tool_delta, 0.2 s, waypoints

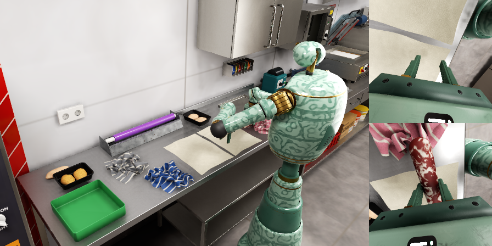R 484 997 1856, 0 100 -1, 66 -1 -75, 37. L 278 1004 1628, 1 100 0, 67 0 -74, 49. Base. Camera 1105, 1 48 88, 100 -3 0

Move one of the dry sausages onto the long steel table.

R464497505500500499497 L500500500 B500500500
